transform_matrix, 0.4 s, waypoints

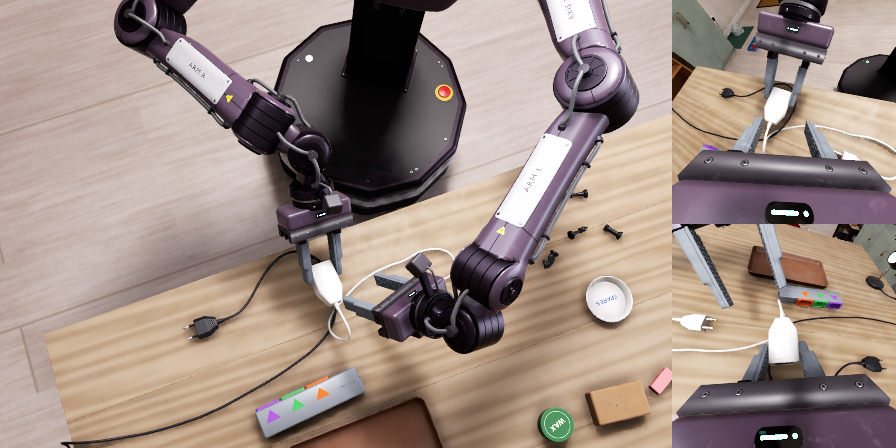R 616 22 66, 71 33 -62, 59 -76 27, 41. L 640 99 110, -18 -69 -70, -76 55 -34, 60. Camera 881 65 1236, -28 -3 -96, -25 97 4
right matrix: 0.380 0.594 0.709 0.616 0.564 -0.757 0.331 0.022 0.733 0.273 -0.622 0.066; gripper: 0.041
left matrix: -0.618 -0.764 -0.183 0.640 -0.474 0.549 -0.689 0.099 0.627 -0.339 -0.702 0.110; gripper: 0.060

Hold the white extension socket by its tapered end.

right matrix: 0.203 0.750 0.630 0.612 0.679 -0.571 0.461 0.028 0.705 0.334 -0.625 0.067; gripper: 0.032
left matrix: -0.614 -0.769 -0.177 0.641 -0.480 0.542 -0.690 0.093 0.627 -0.339 -0.701 0.109
